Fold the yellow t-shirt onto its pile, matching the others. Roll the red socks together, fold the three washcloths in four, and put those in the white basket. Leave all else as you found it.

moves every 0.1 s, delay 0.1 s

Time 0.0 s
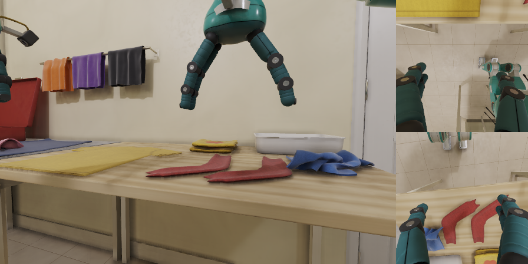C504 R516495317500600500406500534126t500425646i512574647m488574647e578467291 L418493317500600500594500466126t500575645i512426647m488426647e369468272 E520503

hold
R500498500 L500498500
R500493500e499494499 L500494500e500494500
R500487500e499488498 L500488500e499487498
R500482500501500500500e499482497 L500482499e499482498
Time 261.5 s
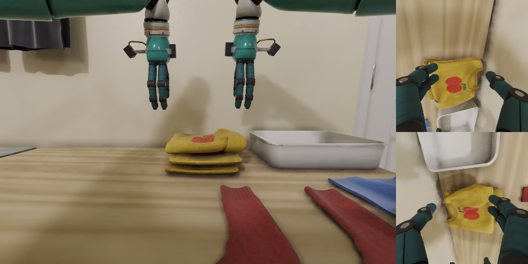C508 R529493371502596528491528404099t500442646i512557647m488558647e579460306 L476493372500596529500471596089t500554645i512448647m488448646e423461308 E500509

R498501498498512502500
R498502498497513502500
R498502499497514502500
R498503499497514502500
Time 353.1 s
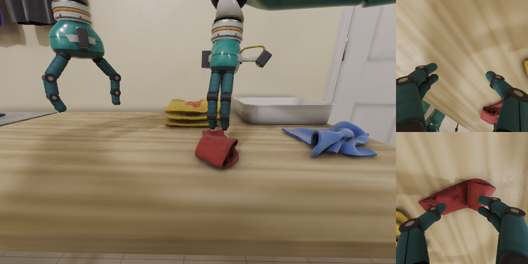C517 R511520337497600491475490404061t500461645i512538646m488538646e577466305 L440510344501600500570499572091t500554646i512446647m488446647e389458289 E500517

R500504494t500497500i500503500m500503500
R500504494499501500500
R500504494499502500500t500497500i500503500m500503500
R499505494
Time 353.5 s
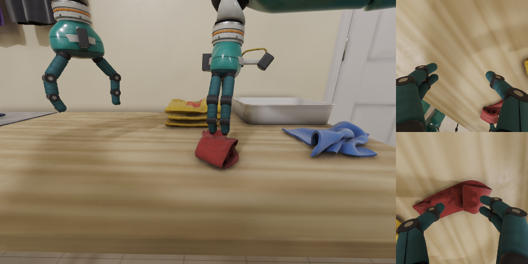C517 R511521334497599489472489405066t500458645i512541646m488541646e579467305 L440510344501600500570499572091t500554646i512446647m488446647e389458289 E500517

R499505494500502500500t500497500i500503500m500503500
R500504494499502500500
R500504495
R500506497500501500500
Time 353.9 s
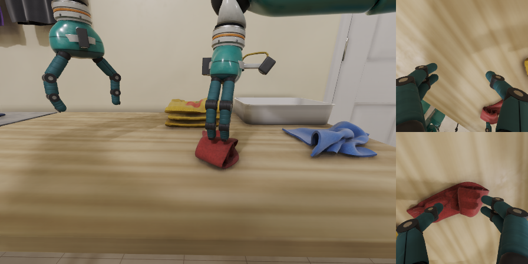C517 R511523331496599488470488405071t500455645i512544646m488544646e580468305 L440510344501600500570499572091t500554646i512446647m488446647e389458289 E500517

R500507499501501500500
R500507500502500499500
R500507500
R500507499501500500500
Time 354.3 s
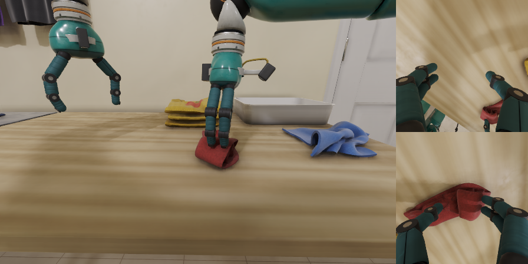C517 R511526331497599490469490405072t500455645i512544646m488544646e580469304 L440510344501600500570499572091t500554646i512446647m488446647e389458289 E500517

R500507499502500500500t500501500i500499500m500499500
R500507500
R499506500501500499500
R499504500
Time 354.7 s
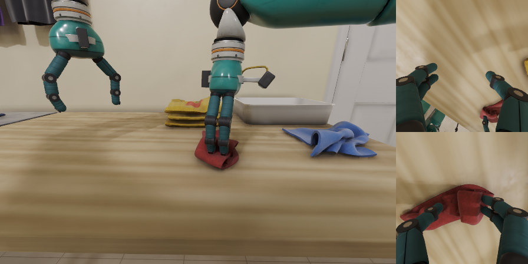C517 R511529331497600492469491405071t500455645i512543646m488544646e580471304 L440510344501600500570499572091t500554646i512446647m488446647e389458289 E500517

R500501500501500500500
hold
hold
hold
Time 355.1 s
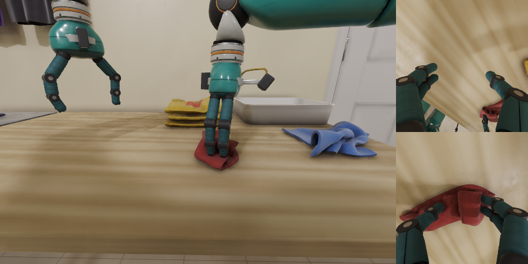C517 R511530331498600493469493405071t500456645i512543646m488543646e580471304 L440510344501600500570499572091t500554646i512446647m488446647e389458289 E500517

R500500501499500500500t500501500
R501501502t500504500i500496500m500496500
R501501502499500501500t500503500
Rt500503500i500497500m500497500
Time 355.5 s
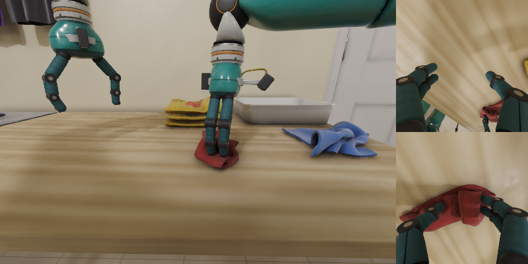C517 R511530331498600492469492405067t500457645i512542646m488542646e580471304 L440510344501600500570499572091t500554646i512446647m488446647e389458289 E500517

R500500502499500500500t500506500i500495500m500495500
R500500503499500500500t500501500i500499500m500499500
R501500502499500500500t500504500i500496500m500496500
R501500502t500503500i500497500
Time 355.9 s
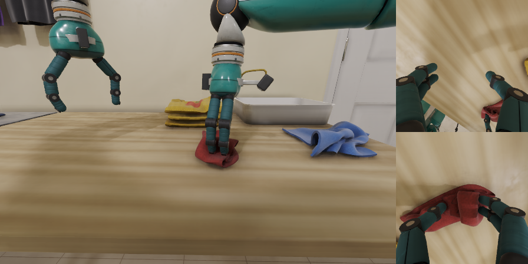C517 R511530332497599491469490405060t500461645i512538646m488539646e580472304 L440510344501600500570499572091t500554646i512446647m488446647e389458289 E500517

R501501502t500503500i500498500m500498500
R501500502499500501500t500506499i500496500m500496500
R501500502t500501500i500499500m500499500
R501500502499500500500t500503500i500497500m500497500
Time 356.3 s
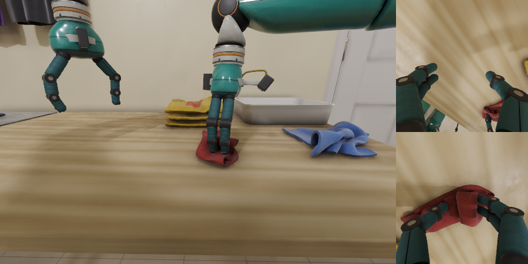C517 R512530333496599489469489406053t500466645i512536646m488536646e580472304 L440510344501600500570499572091t500554646i512446647m488446647e389458289 E500517

R500500502t500502500i500497500m500497500
R500500502499500500500t500505500i500495500m500495500
R501500502i500495500m500495500
R501500503t500504500i500495500m500495500
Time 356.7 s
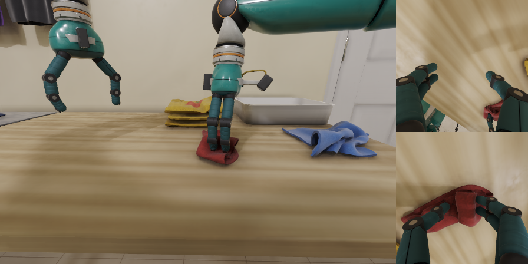C517 R512530334496599488469487406047t500469645i512532646m488533646e579472304 L440510344501600500570499572091t500554646i512446647m488446647e389458289 E500517

R501500503499500501500t500503500i500495500m500495500
R501500502t500504500i500495500m500495500
R501501502499500500500i500496500m500495500
R501501502498500500500i500498500m500498500
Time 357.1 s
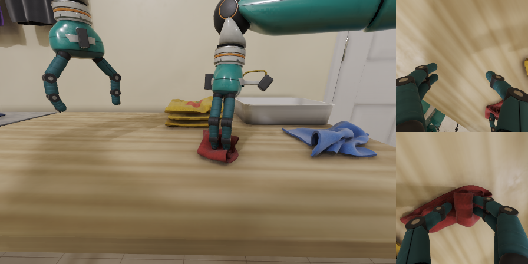C517 R512530335495599487469486406037t500473645i512527646m488527646e579472304 L440510344501600500570499572091t500554646i512446647m488446647e389458289 E500517

R500500502t500506499i500496499m500496499
R500500502499500501500t500509498i500493499m500494499
hold
Rt500507498i500494499m500494499
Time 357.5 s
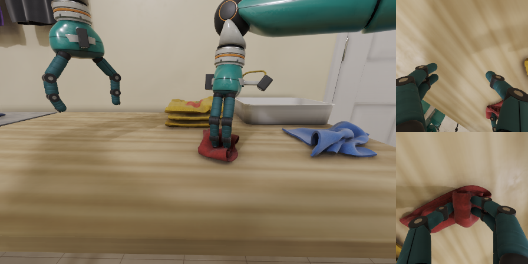C517 R512530335495599485470484406026t500479644i512522646m488523646e579472305 L440510344501600500570499572091t500554646i512446647m488446647e389458289 E500517

Rt500504499i500496499m500495499
Rt500501501i500498500m500497500
Rt500499501m500499500
Ri500500501
Rt500499501m500500501
R500500501t500501500i500498500m500499500
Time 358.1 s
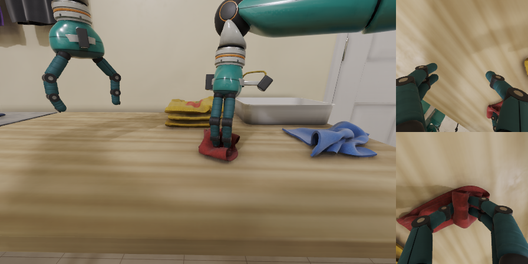C517 R512530336495599485470484406019t500483644i512519646m488519645e579473305 L440510344501600500570499572091t500554646i512446647m488446647e389458289 E500517

R501500501t500503499i500497499m500497499
R501500501t500506499i500495499m500495499
R501501502t500506499i500495499m500495499
R500501502t500505499
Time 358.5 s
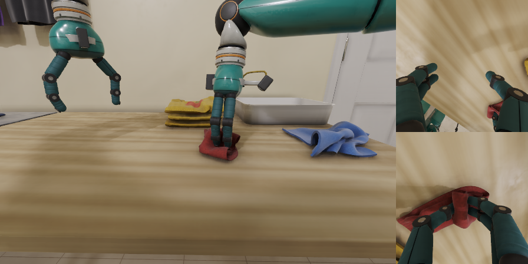C517 R513530336495599485470484406014t500485644i512516646m488516645e579473305 L440510344501600500570499572091t500554646i512446647m488446647e389458289 E500517

R500501501t500504499i500495499m500496499
R500500501t500504499m500496499
R501500502
Rt500504499i500496499m500496500
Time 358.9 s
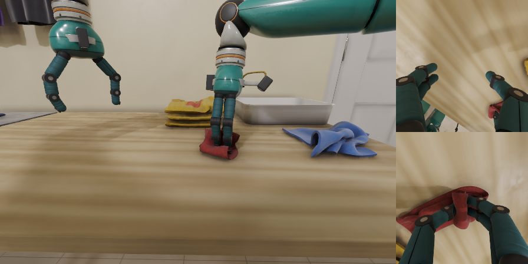C517 R513531337495599485470484406009t500488643i512514645m488514645e578473305 L440510344501600500570499572091t500554646i512446647m488446647e389458289 E500517

Ri500495499
hold
Rt500504499m500496499
Rt500505499i500495499m500496499
Rt500505498
Rt500505498i500494498m500495498
Rt500505498
hold
Rm500495499
hold
R500499500500501499500
R499497500
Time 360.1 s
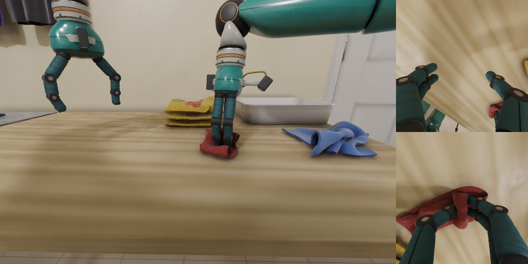C517 R513531337495599485470484406007t500489644i512513646m488512646e578473305 L440510344501600500570499572091t500554646i512446647m488446647e389458289 E500517

R499495499500501500500t500506498i500494498
R498493498501502500500
R498492497501502499500
R498492497501502499500i500494498e500492501
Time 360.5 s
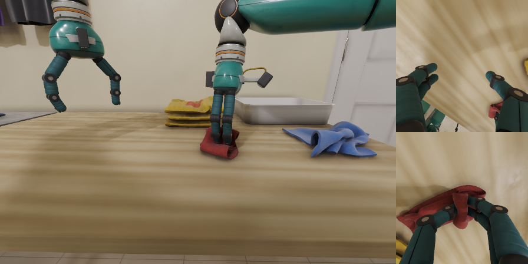C517 R512529336495599485467484407006t500489644i512513646m488512646e578472305 L440510344501600500570499572091t500554646i512446647m488446647e389458289 E500517

R498493497501503499500m500495498
R498494497501503499500
R498494497500503499500
R498495496500503500500
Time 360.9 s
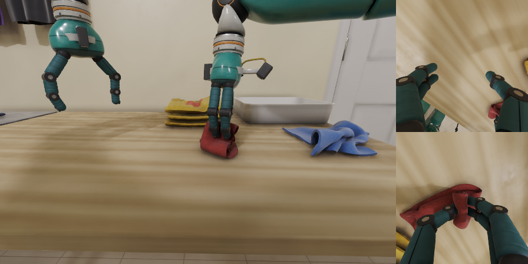C517 R511525335496599487464487408006t500489644i512513646m488512646e578468305 L440510344501600500570499572091t500554646i512446647m488446647e389457289 E500517

R497495496501503500500
R497495496501503499500
R497496496500503499500
R497496495500504499500
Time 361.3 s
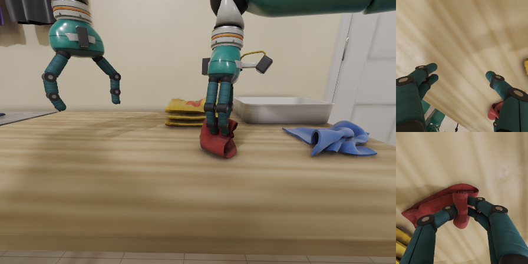C517 R510523334496599488459488410006t500489644i512513646m488512646e578467305 L440510344501600500570499572091t500554646i512446647m488446647e388457289 E500517

R497496495501504500500
R496496495501503500500
R496497495500503499500
R496498495500503499500
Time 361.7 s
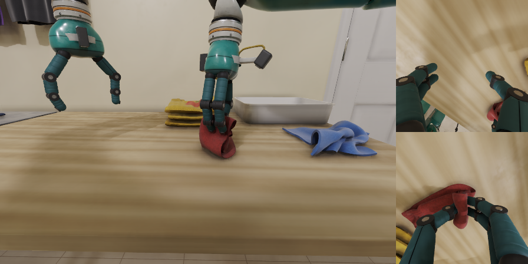C517 R509521332497599490454489412006t500489644i512512646m488512646e578466305 L440510344501600500570499572091t500554646i512446647m488446647e389457289 E500517

R497499496
R499499498501502500500
R499499499
hold
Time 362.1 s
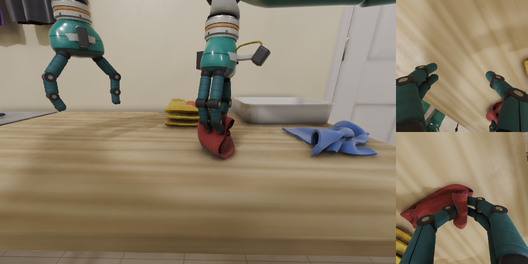C517 R508520330497599490451490413006t500489644i512512646m488512646e578466305 L440510344501600500570499572091t500554646i512446647m488446647e389457289 E500517

R499500499
hold
hold
R500500499
R500500498500501500500
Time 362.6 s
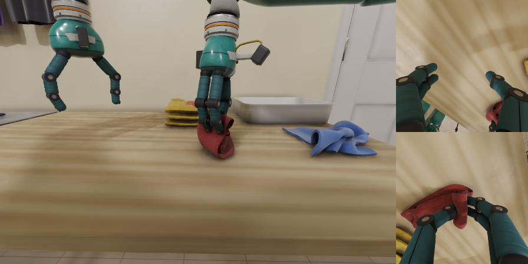C517 R507520330497600491451490414006t500489644i512512646m488512646e578466305 L440510344501600500570499572091t500554646i512446647m488446647e389457289 E500517

R499500497500502500500
R498499497501503500500
R497499495501504500500
R496499494501505500500
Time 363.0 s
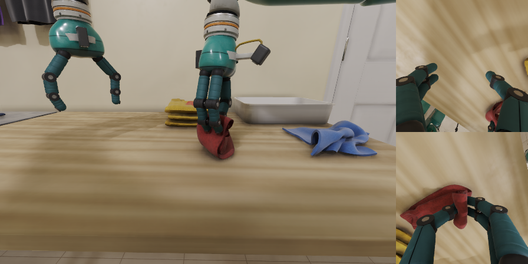C517 R507520328497600491448491415006t500489644i512512646m488512646e578466305 L440510344501600500570499572091t500554646i512446647m488446647e389457289 E500517

R495500492501505500500
R495500492501505500500
R495499492501505500500
R495499492501506500500
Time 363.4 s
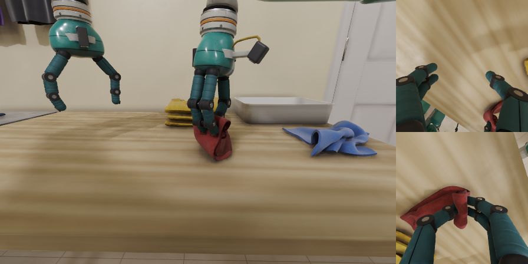C517 R505520325496600493442492419006t500489644i512512646m488512646e578466305 L440510344501600500570499572091t500554646i512446647m488446647e389457289 E500517

R494500492501506500500
R494500492501506500500
R494500491501505500500
R494500492501505500500
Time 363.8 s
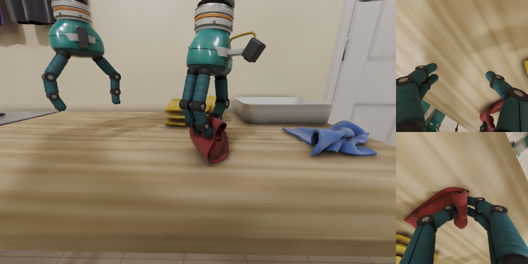C517 R502520322496600495435494424006t500489644i512512646m488512646e577466305 L440510344501600500570499572091t500554646i512446647m488446647e389457289 E500517

R493500492501506500500
R493501492500506499500
R492501491500505499500e495497501
R492501491500505500500e494497501
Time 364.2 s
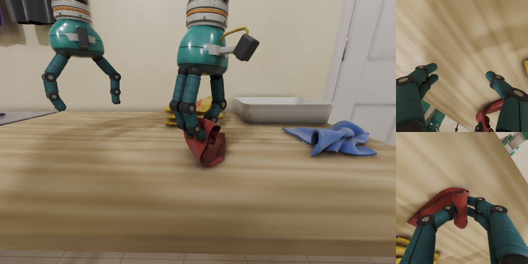C517 R500520318496600497429495430006t500489644i512512646m488512646e575466306 L440510344501600500570499572091t500554646i512446647m488446647e389457289 E500517

R492501491500505500500
R492502492499505500500t500505498
R492502493499505500500
R493502493500505500500
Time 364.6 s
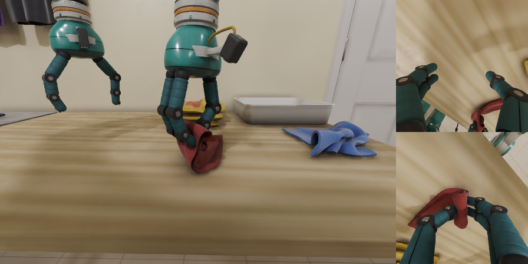C517 R496521314496600497424495436006t500489644i512512646m488512646e572465306 L440510344501600500570499572091t500554646i512446647m488446647e389458289 E500517

R494503494499505501500
R495504495498504503500
R496505497497502504500
R497506497497501504500
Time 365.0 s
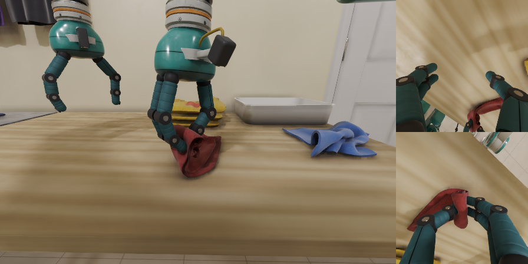C517 R493522311493600495419492442005t500489644i512512646m488512646e571468307 L440510344501600500570499572091t500554646i512446647m488446647e389458289 E500517

R497506498497501503500
R498504499498501503500
R499503499499501502500
R500503499
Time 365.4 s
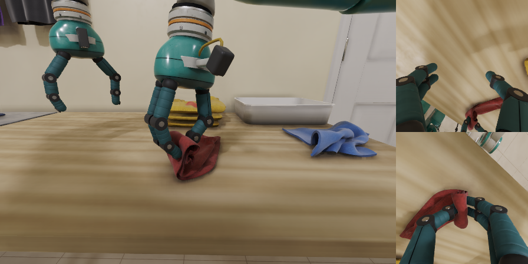C517 R492524311489599492419486443005t500489644i512512646m488512646e572470306 L440510344501600500570499572091t500554646i512446647m488446647e389458289 E500517

R499502500500500501500
hold
hold
hold
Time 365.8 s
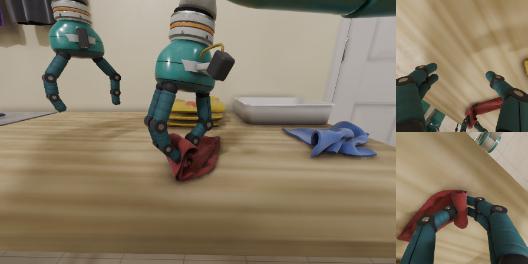C517 R492525310488599491419485443005t500489644i512512646m488512646e573471306 L440510344501600500570499572091t500554646i512446647m488446647e389458289 E500517

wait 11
R500500500499500501500
R499501500497500503500
R498503499496500505500
R498504499495500507500
R498504500495501508500
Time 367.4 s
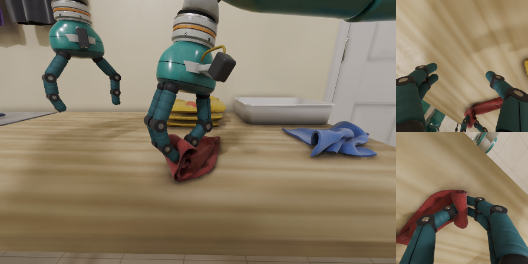C517 R491526310484598488420480444005t500489644i512512646m488512646e574473306 L440510344501600500570499572091t500554646i512446647m488446647e389458289 E500517

R498504500495501508500
R498504500494500508500
R499503500494500509500
R499503500494500509500
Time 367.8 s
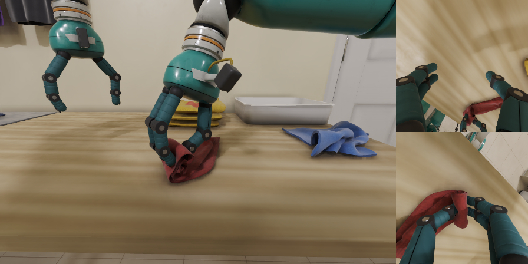C517 R490527310472594480423466447005t500489644i512512646m488512646e579478304 L440510344501600500570499572091t500554646i512446647m488446647e389458289 E500517

R499502499494500508500
R499502500496500506500
R500502500497500505500
hold
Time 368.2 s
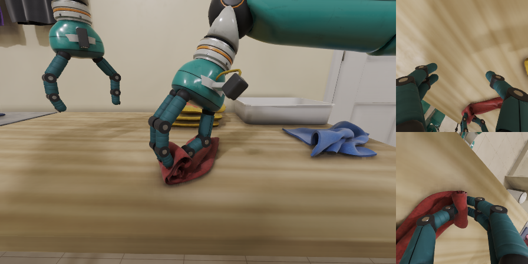C517 R489528309461588473427453450005t500490644i512512646m488512646e582483302 L440510344501600500570499572091t500554646i512446647m488446647e389458289 E500517

hold
hold
R500499500502500497500i500495499m500496499
R501499501504499494500t500499500i500499500m500499500
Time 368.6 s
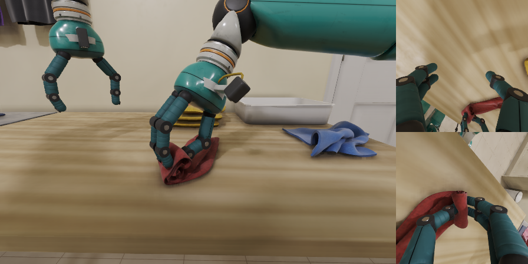C517 R489528309459587472429450451005t500490644i512512646m488512646e583484301 L440510344501600500570499572091t500554646i512446647m488446647e389458289 E500517

R501499501505499493500t500495501i500502500m500503500
R501499501505500493500t500493501i500504500m500505500e493487505
R501499501504500494500t500492501i500505500m500506500
R501499502504500495500t500493501i500505500
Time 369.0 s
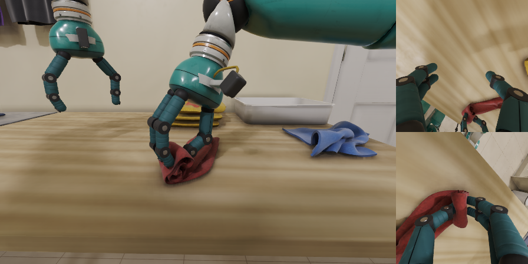C517 R490528310468592477425461447012t500485645i512514646m488514646e580479303 L440510344501600500570499572091t500554646i512446647m488446647e389458289 E500517

R501499501t500496500m500503500
R502500501501499498500t500498500i500503500m500503500
R503500502501499499500
R502499502501499499500t500498500i500503500m500503500
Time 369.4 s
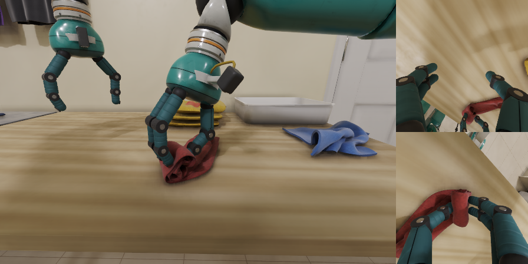C517 R491528311473594481423467445023t500479645i512519647m488519646e579477304 L440510344501600500570499572091t500554646i512446647m488446647e389458289 E500517

R502499502501499499500
R502499502501499499500t500497500i500503500m500503500
R502499502501499499500
R502499502
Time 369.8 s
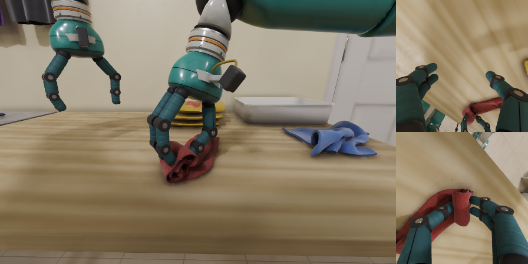C517 R492527312475595482423469444028t500477645i512522647m488522646e579476304 L440510344501600500570499572091t500554646i512446647m488446647e389458289 E500517

hold
R500500500501500500500
hold
hold
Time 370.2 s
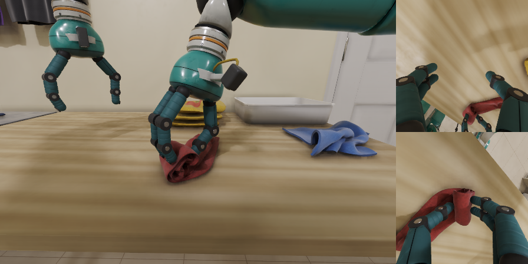C517 R492527312475595483424470443030t500476646i512523647m488523646e579476304 L440510344501600500570499572091t500554646i512446647m488446647e389458289 E500517

R501499501499500500500
R503499502t500499500i500501500
R503499502
R503499502500500501500m500501500
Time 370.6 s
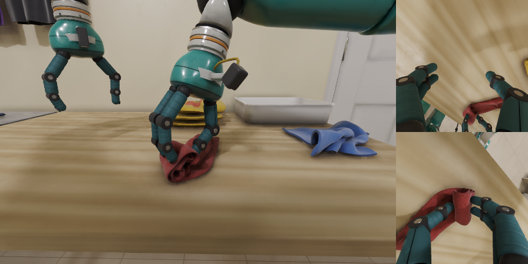C517 R493527312475595482424469443031t500476646i512523647m488523646e579476304 L440510344501600500570499572091t500554646i512446647m488446647e389458289 E500517

R503499502
R503500502t500499500i500501500
R503500502m500501500
R503499502
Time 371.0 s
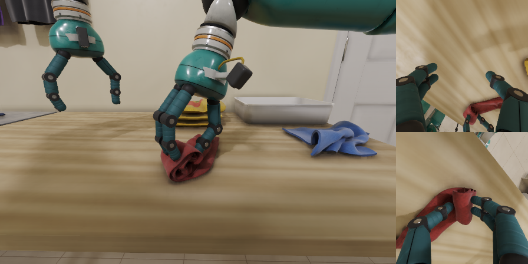C517 R494527313474595482424469443033t500475646i512524647m488524646e581476304 L440510344501600500570499572091t500554646i512446647m488446647e389458289 E500517

R502499501500500499500
R502500501501499498500
R502500502503499497500
R502500502503500497500
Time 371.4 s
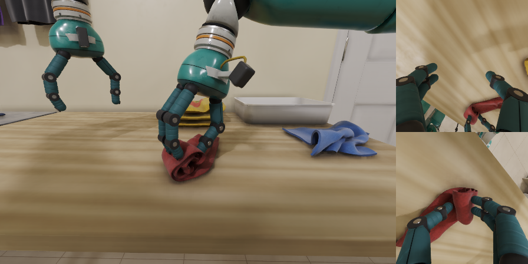C517 R495526314476595482424470443034t500474646i512525647m488525647e581475304 L440510344501600500570499572091t500554646i512446647m488446647e389458289 E500517

R501500502502500497500
R502500501502499496500
R502500502503499496500
R502500502503499497500
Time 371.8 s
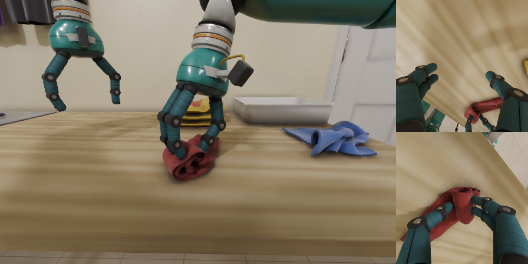C517 R496526315481597486423476441034t500474646i512525647m488525647e579473304 L440510344501600500570499572091t500554646i512446647m488446647e389458289 E500517

R501500501503499496500
R501501500504499494500
R500501500505499493500
R500501501505499493500
